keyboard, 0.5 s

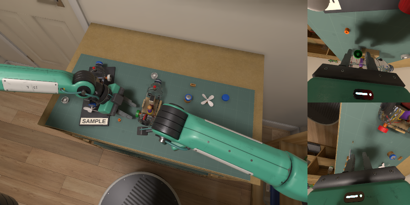R 73 597 121, 22 97 6, -24 0 97, 24. L -109 644 227, 62 77 -17, 27 0 96, 42. Base. Camera 700, -2 93 38, 100 3 0

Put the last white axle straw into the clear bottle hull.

R> d18 r13 s33 i9 q13 l24
